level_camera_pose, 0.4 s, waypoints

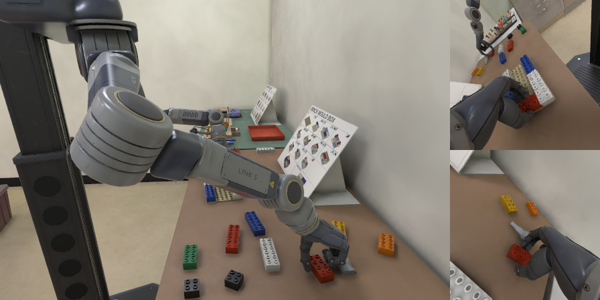R 201 441 480, 0 100 0, 97 0 24, 42, tips 15 17 125, 23 74 125, 7 73 126, -10 41 66, -22 39 60. L -40 439 980, 0 100 -1, -16 1 99, 25, tips 15 -27 124, 24 -67 125, 6 -67 124, -10 -43 56, -22 -42 51. Base. Camera 465, -1 32 95, 100 3 0
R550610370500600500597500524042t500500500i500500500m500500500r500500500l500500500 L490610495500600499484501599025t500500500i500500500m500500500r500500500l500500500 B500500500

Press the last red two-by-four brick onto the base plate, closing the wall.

R551611370500600500597500524015t500509500i500492500m500490500r500500499 L490611495499600499484501599011t504465486i498517495m499516494l501501501
